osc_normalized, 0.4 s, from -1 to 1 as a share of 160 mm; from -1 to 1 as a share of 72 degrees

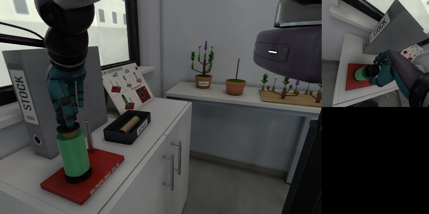R 576 148 179, -1 2 -100, 76 -65 -2, 48, tips 15 15 124, 21 78 125, 4 78 125, -12 78 121, -28 80 109. Base. Camera 293 467 344, 19 -91 -36, -98 -19 -1

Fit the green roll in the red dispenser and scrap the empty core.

[-0.005, -0.002, -0.001, 0.000, 0.003, 0.414, 0.01, 0.000, 0.000, 0.000, 0.000, 0.000, 0.000, 0.000, 0.000, 0.000, 0.000, 0.000, 0.000, 0.000, 0.000, 0.000, 0.000, 0.000, 0.000]
